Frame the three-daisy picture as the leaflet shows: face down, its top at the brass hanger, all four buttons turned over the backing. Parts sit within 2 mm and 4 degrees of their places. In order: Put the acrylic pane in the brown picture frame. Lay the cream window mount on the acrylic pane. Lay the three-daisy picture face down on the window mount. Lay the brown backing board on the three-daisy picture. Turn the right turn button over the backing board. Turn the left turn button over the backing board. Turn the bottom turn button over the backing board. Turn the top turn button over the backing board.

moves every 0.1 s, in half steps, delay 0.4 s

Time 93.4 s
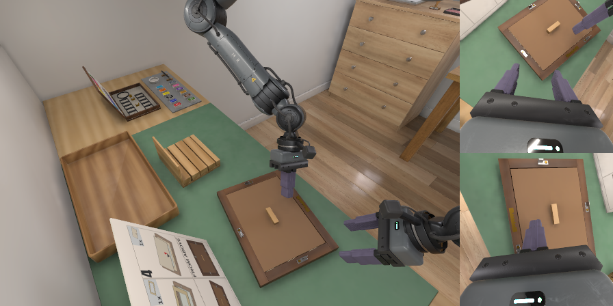C545 R536640345498583445411473462000e482548431 L559627306445579527546502589060e638511264

R451502530507500487500 L479524498496532496500
R450502531507500487500 L477524499496534496500
R450502528506500489500 L477524499495534494500
R454502527506500489500 L476524498496532493500
R464502523505500490500 L482520498497526494500
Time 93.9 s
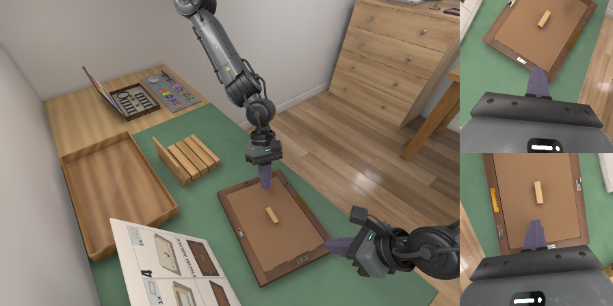C545 R522640353508586449409486461000e475541441 L553633305460583539572502570000e623515262

R474502516503500494500 L484514498497520497500
R488502508 L494510497499514499500
R494500503501500499500 L497504500499506499500
hold
R499500501
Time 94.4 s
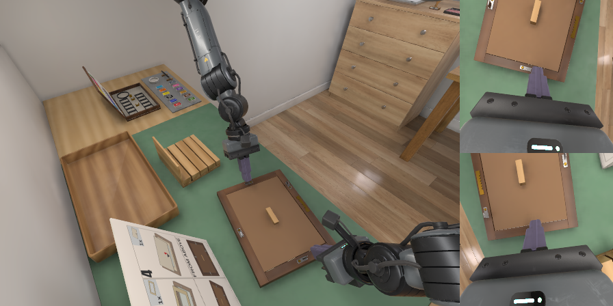C545 R509641361517587454408498461000e470535448 L546640305477586546589500545000e606518263

L500500500
hold
R500502500 L500502500
R500516500 L500516500
R501530499 L497528500
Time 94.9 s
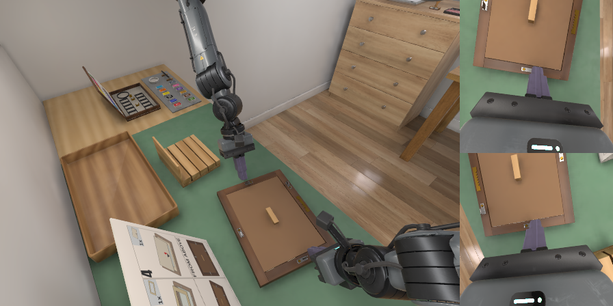C545 R507641362519587455408500461000e470534448 L546641305481587546592500539000e602518264

R503524497 L497524503
R503510494 L497510506500502500500
R505502487 L494502511
R509500483 L490500515500500500500
R513500485 L487502515
R514500489 L486502511
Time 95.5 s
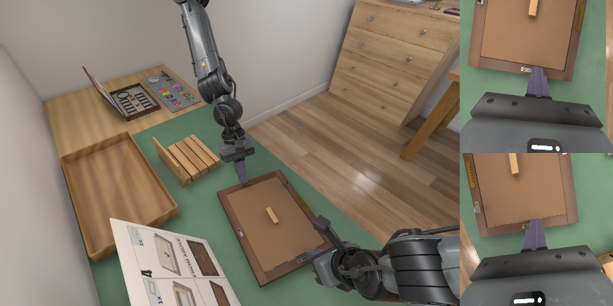C545 R507646362519587455408500461000e471536447 L545645305481587546592500539000e600521265

R516500493 L486502508
R517502498 L484502504
R516502502 L486502500
R511500503 L490500498
R506500503 L494500497
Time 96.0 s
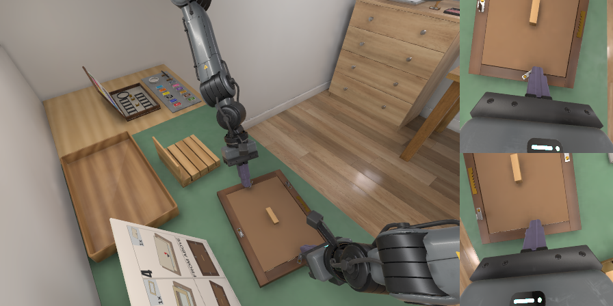C545 R510646358519587455408500461000e472537444 L542646308481587546592500539000e598522266

L497500500
R497498500 L501498501
R494496497 L506494503
R494496497
hold
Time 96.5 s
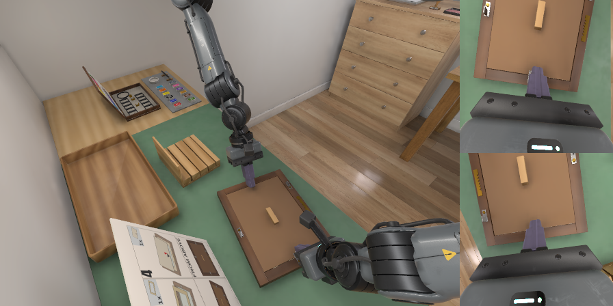C545 R513646358519587455408500461000e473538444 L539646308481587546592500539000e596523267

hold
hold
hold
R493478490 L509478519
R487460477 L518460543
R472468455499500499500 L526468566
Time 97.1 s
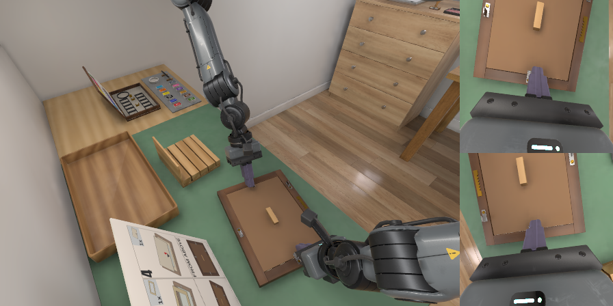C545 R512645358519587455408500461000e473538444 L540645308481587546592500539000e596522267

R461488438 L535488587499500499500
R458496429499500499500 L536498600499500499500
R463498425499500499500 L525500603
R473500421497500500500 L511502602497500500500
R484502419496500498500 L498504603
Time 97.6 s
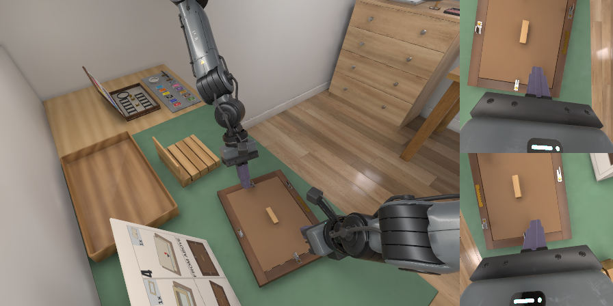C545 R508639351519587455408500461000e471535442 L545639320481587546592500539000e600520265

R497506418 L485506604
R504508419497500500500 L478508600499500499500
R509506431 L480506584
R509504451 L485504569
R505502470 L492504541
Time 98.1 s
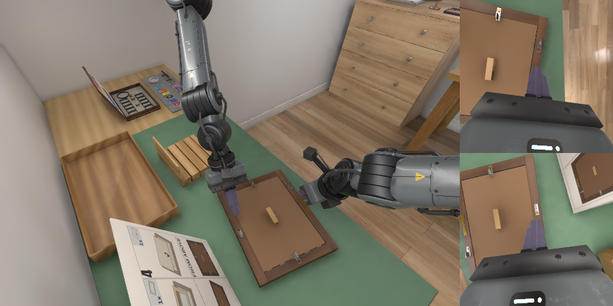C545 R500639329521586453408501461000e474536425 L548640348481588544592500539000e596528269

R502502487 L495502515
hold
L500500500
hold
R500500500499500499500
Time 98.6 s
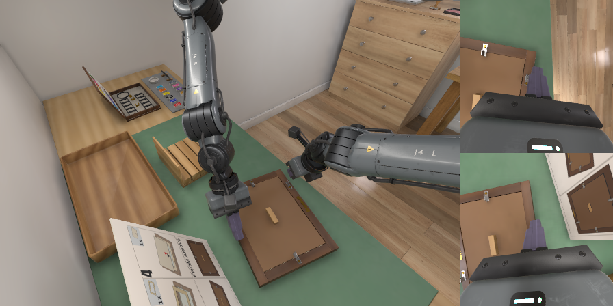C545 R502641315521585452408500461000e481538410 L544641366482588543592500539000e585538279

hold
hold
R499516501499502501500 L501516501
R500530503 L501530501500502500500
R506524503 L499522501
R507510502 L494510497
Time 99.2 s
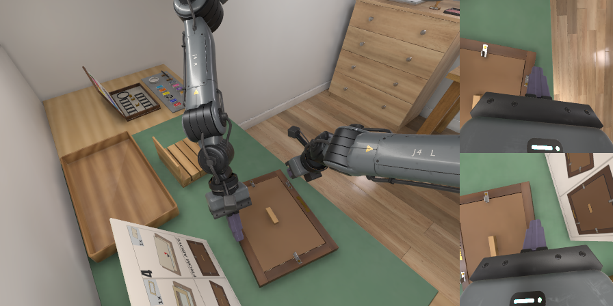C545 R502641315521585451408501461000e481538410 L544641367482588543592500539000e585538279

R510502505 L487502493e489494502
R514502512 L485500492
R514500515 L483500488
R512500516 L488500484
R507500516 L492500483
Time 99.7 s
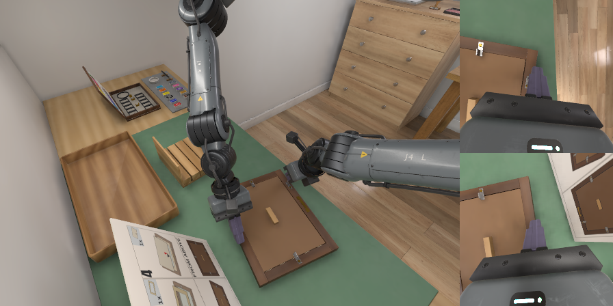C545 R503645315520584451408500462000e483541409 L543646366482588543592500538000e585540281

R502502517 L498500483
R500502514 L500500486
R498502513 L505500490
hold
hold
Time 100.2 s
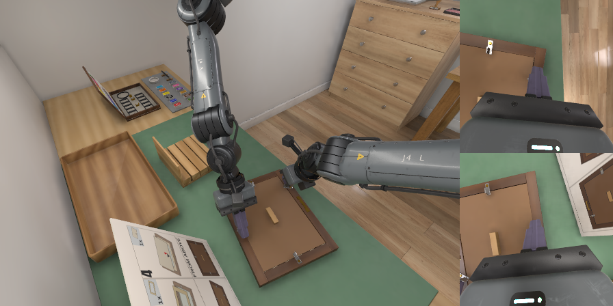C545 R506645319520584450408500462000e482541413 L540646363482588544592500538000e583538281

R501500499 L499500501
R502496496 L498496504
hold
hold
L499500501
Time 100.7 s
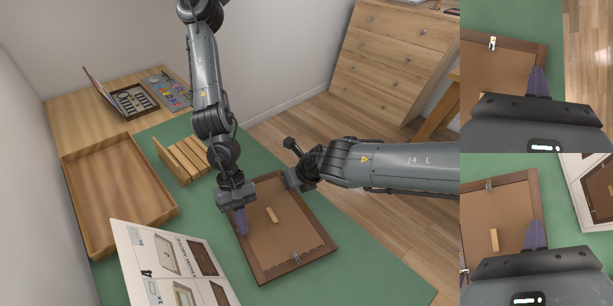C545 R506645321520584450408500462000e481541415 L540646361482588544592500538000e584537280

hold
R500494500 L500494500
R498466504 L503466494
R494436511501500501540 L505436487500500500540
R485420525501500501540 L508418476500500500540
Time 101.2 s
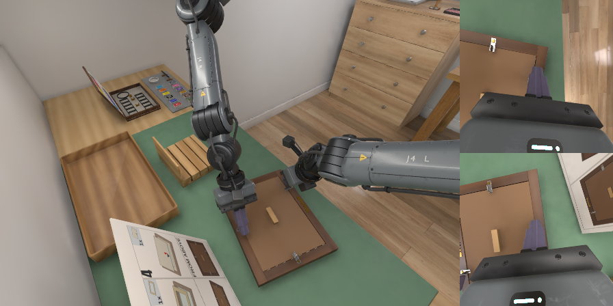C545 R506645320520585451408500462000e481541414 L540645362482588544592500538000e583537280

R483416541500500500540 L514414465500500500540
R483416546500500497540 L515414461500500500540
R483418546501500499540 L515416461500500500540
R485428539500500500540 L515426464501500499540
R488442531500500500540 L515440472500500497540
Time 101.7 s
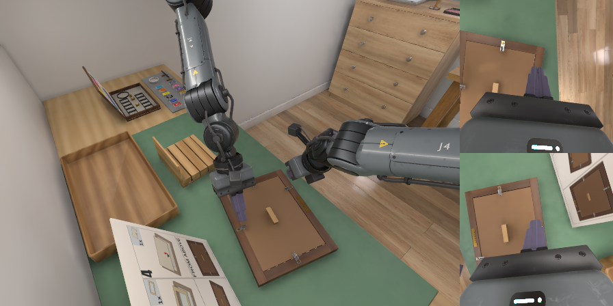C545 R503628326519585451408499462000e471532424 L542628357482588543592500538015e588526271

R492470518501500499540 L508466485499500499536
R497492506501498499537
L500500500
R500500500
hold
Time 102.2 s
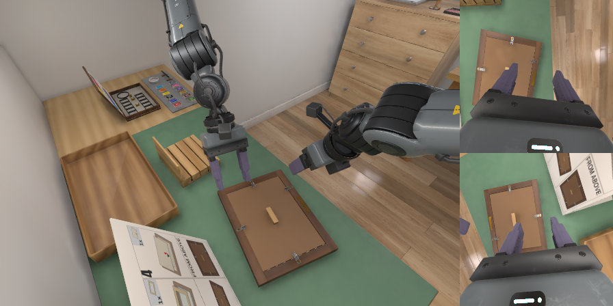C545 R500611335519585451407499462064e465523435 L546610348482588543592500539080e596515264

hold
hold
hold
hold
hold
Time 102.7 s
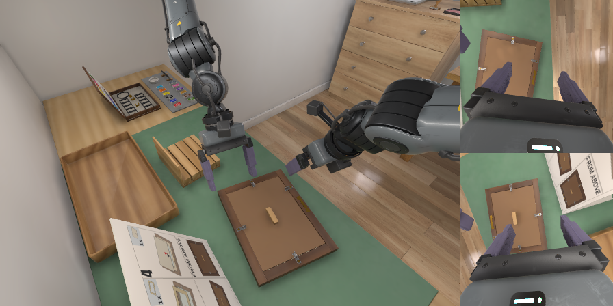C545 R500611335520585451408500461094e464522435 L546610348482589543592500538094e597514263

hold
hold
hold
hold
hold
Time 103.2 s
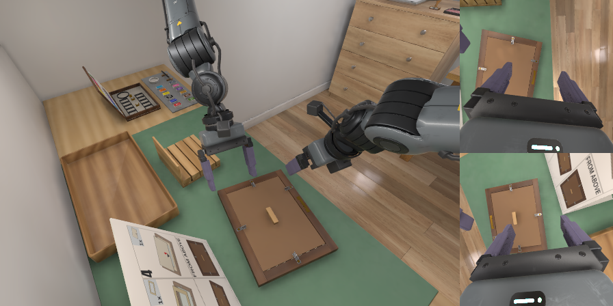C545 R500611335520585451408500461094e464522435 L546610348482589543592500538094e597514263

done
